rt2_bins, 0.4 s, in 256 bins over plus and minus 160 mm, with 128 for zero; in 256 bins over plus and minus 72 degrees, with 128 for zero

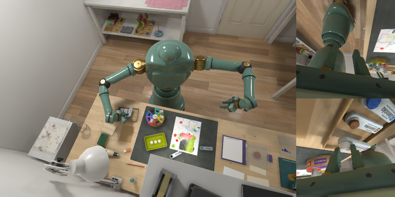R 449 -364 821, -37 48 -80, -83 -56 5, 23. L 429 393 935, -36 -45 -82, 79 -61 0, 34. Base. Camera 928 -88 2060, -46 -7 -89, 1 100 -9

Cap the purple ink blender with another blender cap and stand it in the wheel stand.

0 127 126 144 102 149 86 255 128 128 128 128 128 128 176 128 128 128
